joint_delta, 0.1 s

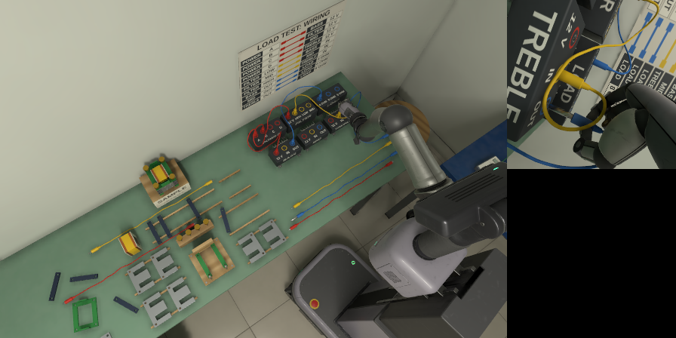R joints 112 14 -18 98 6 58 -57, 558 -424 91, 35 -82 -45, 93 34 11, 2, tips 14 27 90, 16 46 91, 5 37 53, -8 36 47. Torso joints 796. Base. Camera 224 442 1329, 28 -28 -92, -68 -73 1

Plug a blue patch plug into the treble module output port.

R481502505487503505500498t502505499i500496499m500500500r500500500
